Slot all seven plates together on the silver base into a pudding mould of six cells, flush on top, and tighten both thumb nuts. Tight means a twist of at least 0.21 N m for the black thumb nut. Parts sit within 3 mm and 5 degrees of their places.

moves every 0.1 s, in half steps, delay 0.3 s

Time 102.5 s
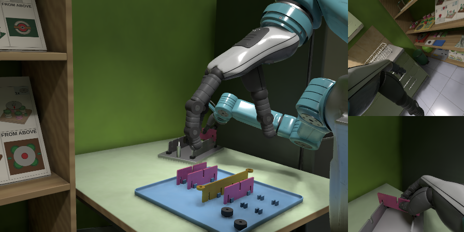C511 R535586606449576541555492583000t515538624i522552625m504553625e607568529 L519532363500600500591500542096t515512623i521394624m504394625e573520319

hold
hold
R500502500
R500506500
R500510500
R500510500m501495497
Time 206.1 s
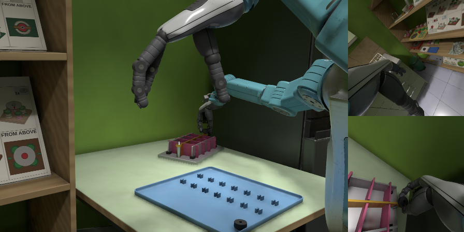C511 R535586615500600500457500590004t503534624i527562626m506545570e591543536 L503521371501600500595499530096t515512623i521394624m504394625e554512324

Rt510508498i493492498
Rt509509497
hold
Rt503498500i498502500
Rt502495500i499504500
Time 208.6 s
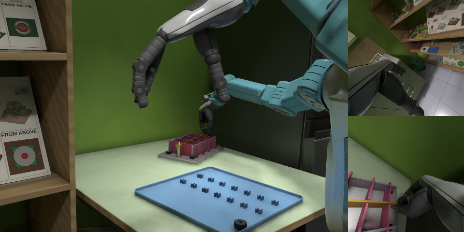C511 R535586615500600500457500590010t514530625i517566626m506545570e591543536 L503521371501600500595499530096t515512623i521394624m504394625e554512324

Rt495497499i503503499
Rt488501499i510499499
R500500500t484505500i515495500
Rt486507500i514493500
Rt493508500i506492500
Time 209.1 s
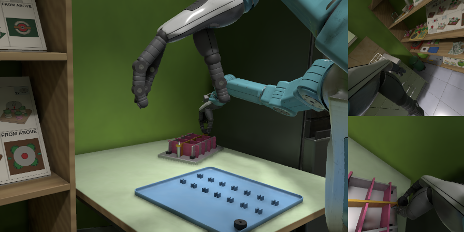C511 R535586615500600500457500590016t515526624i517570625m506545570e591543536 L503521371501600500595499530096t515512623i521394624m504394625e555512324

Rt502510499i499491499
Rt507511499i494490498
Rt509507500
hold
Rt508505499i495494498
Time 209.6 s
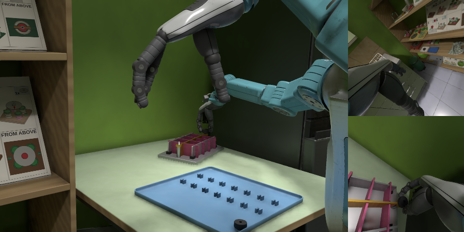C511 R535586615500600500457500590002t501536624i530561625m506545570e591543536 L503521371501600500595499530096t515512623i521394624m504394625e554512324

Rt509505499i494494498
Rt511505498i493494497
Rt512506498i493494497
Rt512507497i493493497
Rt511508497i493492497
Rt510509497i496491498
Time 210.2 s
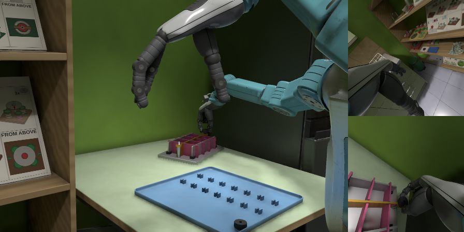C511 R535586615500600500457500590005t504534624i526563626m506545570e591543536 L503521371501600500595499530096t515512623i521394624m504394625e555512324

Rt506500500i497499500
Rt504498500i499502500
Rt502496500i499503500
Rt499497500i502503500
Rt491499500i507501500
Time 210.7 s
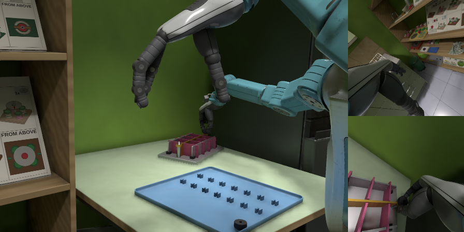C511 R535587615500600500457500590012t515529624i515567626m506545570e591543536 L503521371501600500595499530096t515512623i521394624m504394625e554512324

Rt485504500i513497500
Rt484507500i515493500
Rt490509499i510492499
Rt499509499i502491499
Rt506510499i496490498
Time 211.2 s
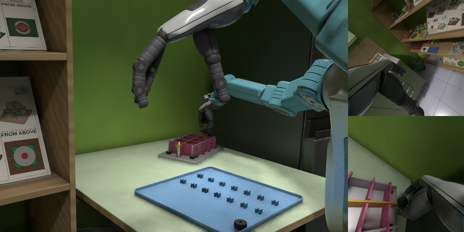C511 R535586615500600500457500590016t509526625i522570626m506545570e591543536 L503521371501600500595499530096t515512623i521394624m504394625e555512324

Rt508510499i494490498
Rt508506500i495493498
Rt509505499i495494498
Rt510505499i494494498
Rt510506498i493494497
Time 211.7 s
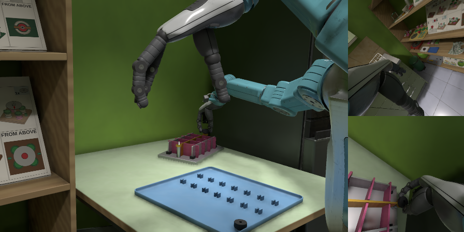C511 R535586615500600500457500590002t501536624i530561626m506545570e591543536 L503521371501600500595499530096t515512623i521394624m504394625e555512324

Rt511506498i493494497
Rt511507497i493493497
Rt510508497i493492497
Rt509509497
Ri497490498
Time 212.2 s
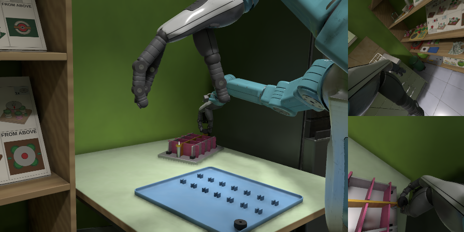C511 R535586615500600500457500590008t507532624i524565626m506545570e591543536 L503521371501600500595499530096t515512623i521394624m504394625e554512324

Rt503499500i498501500
Rt502496500i499504500
Rt500496500
Rt495497500i505502500
Rt487501500i511499500
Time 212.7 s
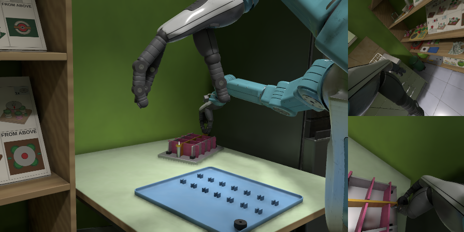C511 R535587615500600500457500590011t516530624i515567626m506544570e591543536 L503521371501600500595499530096t515512623i521394624m504394625e554512324

Rt483506500i515494500
Rt487508500i512492500
Rt495509499i505492499
Rt504510499i498491498
Rt508510499i495490498
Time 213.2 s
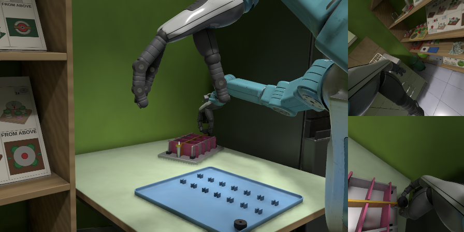C511 R535586615500600500457500590014t505528624i526568626m506545570e591543536 L503521371501600500595499530096t515512623i521394624m504394625e555512324

Rt508506500i495493499
Rt508505500
Rt509504499i495495498
Rt509504498i494495497
Rt511505498i493495497
